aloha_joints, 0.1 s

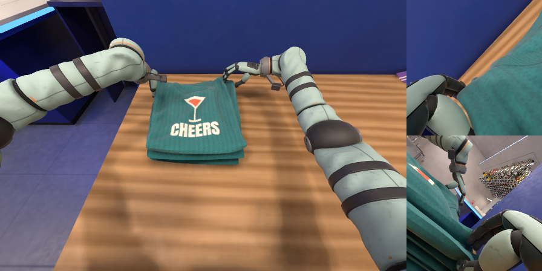R joints 85 27 -6 33 125 -95 -46, 725 -100 898, 12 56 -82, 17 80 57, 25, tips 13 21 104, 18 58 105, 4 58 105. L joints 93 57 -65 89 79 -83 83, 692 176 882, 7 0 -100, -100 -3 -7, 49, tips 12 -8 104, 18 -69 105, 4 -70 105. Torso joints 124. Base. Head 0 36. Camera 233 1 1217, 60 0 -80, 0 -100 0
[1.627, 0.997, -1.129, 1.555, 1.379, -1.452, 1.454, 0.61, 0.012, -0.008, 0.104, 0.018, -0.069, 0.105, 0.004, -0.070, 0.105, 1.477, 0.477, -0.110, 0.582, 2.174, -1.661, -0.803, 0.31, 0.013, 0.021, 0.104, 0.018, 0.058, 0.105, 0.004, 0.058, 0.105, 0.124, 0.000, 0.000, 0.000, 0.000, 0.629]

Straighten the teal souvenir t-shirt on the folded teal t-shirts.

[1.630, 0.996, -1.129, 1.556, 1.380, -1.455, 1.455, 0.61, 0.013, -0.008, 0.104, 0.018, -0.069, 0.104, 0.004, -0.071, 0.105, 1.472, 0.499, -0.110, 0.597, 2.179, -1.688, -0.783, 0.41, 0.013, 0.013, 0.105, 0.018, 0.058, 0.105, 0.004, 0.058, 0.105, 0.124, 0.000, 0.000, 0.000, 0.000, 0.630]
